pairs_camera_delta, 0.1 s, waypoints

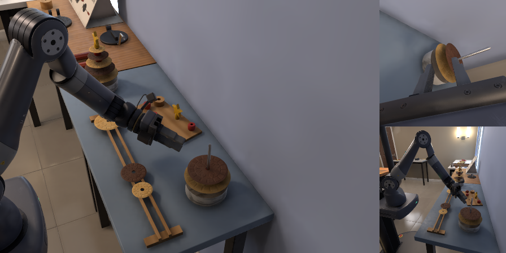R -31 50 1109, 88 47 -3, 22 -46 -86, 37. Base. Camera 1745, 3 -76 -65

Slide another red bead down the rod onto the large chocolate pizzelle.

position x=+6 y=-21 z=+31 rotation rx=+12.3 ry=+0.0 rz=+4.0 | base forward=+0 left=+0 turn_left=+0.0
